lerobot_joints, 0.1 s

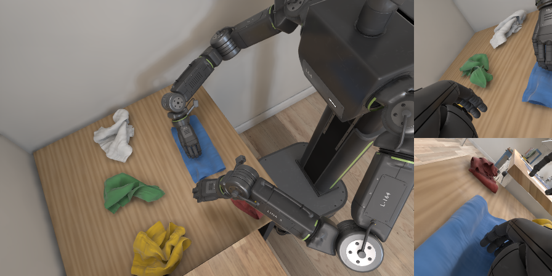R joints 40 36 -53 77 88 -68 -72, 499 -145 839, 0 2 -100, -5 100 2, 62, tips 13 2 105, 18 77 105, 3 77 105, -10 77 102, -23 77 91. L joints 47 39 -60 108 43 -65 34, 516 80 942, -4 -8 -100, -88 47 0, 50, tips 12 -8 105, 17 -71 106, 3 -70 105, -11 -71 102, -23 -73 92. Torso joints 793. Base. Camera 567 368 1802, -11 -48 -87, -92 38 -9
{"right_j1.pos": 40.0, "right_j2.pos": 35.7, "right_j3.pos": -52.7, "right_j4.pos": 77.2, "right_j5.pos": 88.0, "right_j6.pos": -68.1, "right_j7.pos": -71.7, "right_grip.pos": 77, "right_thumb_x.pos": 12.6, "right_thumb_y.pos": 2.3, "right_thumb_z.pos": 104.8, "right_index_x.pos": 17.8, "right_index_y.pos": 76.7, "right_index_z.pos": 105.3, "right_middle_x.pos": 3.1, "right_middle_y.pos": 76.6, "right_middle_z.pos": 105.1, "right_ring_x.pos": -10.2, "right_ring_y.pos": 77.1, "right_ring_z.pos": 102.1, "right_little_x.pos": -22.8, "right_little_y.pos": 77.3, "right_little_z.pos": 90.9, "left_j1.pos": 46.7, "left_j2.pos": 38.8, "left_j3.pos": -60.4, "left_j4.pos": 108.0, "left_j5.pos": 43.3, "left_j6.pos": -64.5, "left_j7.pos": 33.8, "left_grip.pos": 62, "left_thumb_x.pos": 12.1, "left_thumb_y.pos": -8.4, "left_thumb_z.pos": 104.7, "left_index_x.pos": 17.4, "left_index_y.pos": -70.7, "left_index_z.pos": 105.6, "left_middle_x.pos": 3.2, "left_middle_y.pos": -70.5, "left_middle_z.pos": 105.5, "left_ring_x.pos": -10.7, "left_ring_y.pos": -71.3, "left_ring_z.pos": 102.3, "left_little_x.pos": -23.2, "left_little_y.pos": -73.0, "left_little_z.pos": 92.0, "t1.pos": 792.9, "forward.pos": 0.0, "left.pos": 0.0, "turn_left.pos": 0.0}

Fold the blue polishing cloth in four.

{"right_j1.pos": 39.8, "right_j2.pos": 34.8, "right_j3.pos": -53.1, "right_j4.pos": 75.0, "right_j5.pos": 88.3, "right_j6.pos": -67.6, "right_j7.pos": -73.3, "right_grip.pos": 77, "right_thumb_x.pos": 12.6, "right_thumb_y.pos": 2.5, "right_thumb_z.pos": 104.8, "right_index_x.pos": 17.8, "right_index_y.pos": 76.4, "right_index_z.pos": 105.3, "right_middle_x.pos": 3.2, "right_middle_y.pos": 76.4, "right_middle_z.pos": 105.1, "right_ring_x.pos": -10.1, "right_ring_y.pos": 76.8, "right_ring_z.pos": 102.1, "right_little_x.pos": -23.1, "right_little_y.pos": 77.8, "right_little_z.pos": 90.8, "left_j1.pos": 46.7, "left_j2.pos": 38.8, "left_j3.pos": -60.4, "left_j4.pos": 107.8, "left_j5.pos": 43.3, "left_j6.pos": -64.5, "left_j7.pos": 33.7, "left_grip.pos": 62, "left_thumb_x.pos": 12.2, "left_thumb_y.pos": -8.5, "left_thumb_z.pos": 104.7, "left_index_x.pos": 17.4, "left_index_y.pos": -70.9, "left_index_z.pos": 105.6, "left_middle_x.pos": 3.3, "left_middle_y.pos": -70.3, "left_middle_z.pos": 105.5, "left_ring_x.pos": -10.6, "left_ring_y.pos": -70.9, "left_ring_z.pos": 102.3, "left_little_x.pos": -23.2, "left_little_y.pos": -73.0, "left_little_z.pos": 92.0, "t1.pos": 793.1, "forward.pos": -0.1, "left.pos": 0.0, "turn_left.pos": 0.0}
